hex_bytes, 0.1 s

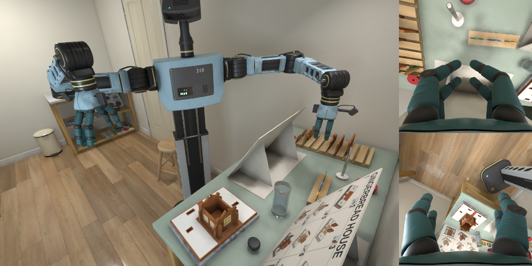R -326 243 534, 0 100 0, 27 0 96, 112, tips 19 -66 131, 19 66 131, -19 66 131, -19 -66 131. L 472 404 700, 0 100 0, -58 0 -81, 14, tips 19 15 131, 19 -15 131, -19 -15 131, -19 16 131. Base. Camera 606, -4 45 89, 100 8 0

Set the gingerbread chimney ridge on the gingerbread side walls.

8047FA80380080080000080080080080080080080080080080080080082573B816800800759E06800800800800800800800800800800800800800800800
